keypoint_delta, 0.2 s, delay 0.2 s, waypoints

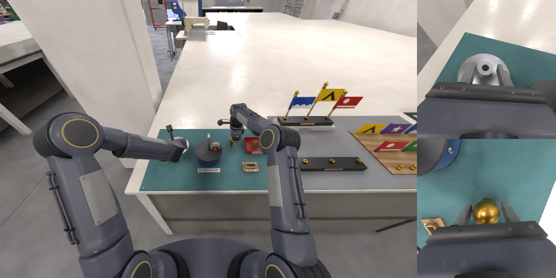R 148 637 607, 0 100 0, -1 0 100, 67. L -176 572 553, -18 57 80, 98 0 21, 48. Base. Head 0 45. Camera 665, 0 71 71, 100 0 0

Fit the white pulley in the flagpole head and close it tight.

R501500500498500539499500459 L499499499464501492542502510 B500500500 E501500
